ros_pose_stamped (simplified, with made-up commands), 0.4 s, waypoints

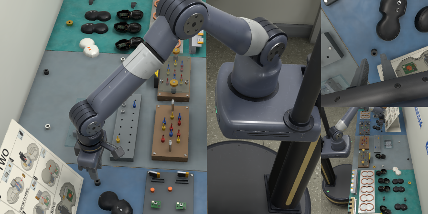R 523 333 871, 0 0 -100, 15 99 0, 27. Base. Camera 313 1020 1902, 3 -67 -74, -100 -5 0
pose: {position: {x: 0.5226, y: 0.3332, z: 0.8711}, orientation: {x: 0.075, y: 0.997, z: 0.002, w: 0.000}}
gripper: {position: 0.0273}
base: {forward: 0.0000, left: 0.0000, turn_left: 0.000}

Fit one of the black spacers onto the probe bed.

pose: {position: {x: 0.5263, y: 0.3306, z: 0.8143}, orientation: {x: 0.075, y: 0.997, z: 0.003, w: 0.003}}
